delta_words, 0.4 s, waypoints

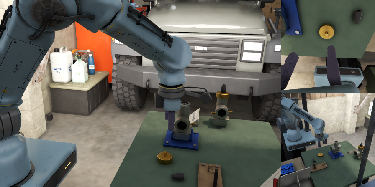R 85 330 665, 3 100 1, 4 1 -100, 58. Camera 1300, 0 34 94, 100 0 0

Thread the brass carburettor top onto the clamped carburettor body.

R left 9 down 70 near 18 ccw 2 tipleft 2
